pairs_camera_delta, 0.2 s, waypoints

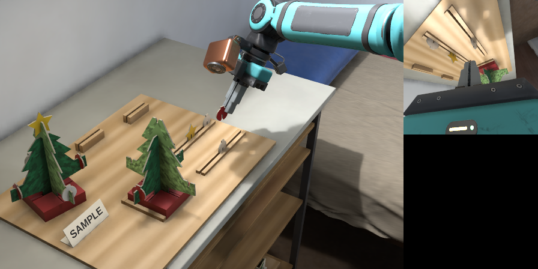R 63 -64 1352, -44 87 23, 59 47 -66, 2. Camera 842, 1 -82 -57

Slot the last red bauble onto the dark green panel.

position x=-17 y=+10 z=-21 rotation rx=-0.2 ry=+8.8 rz=+6.4 grip=-2
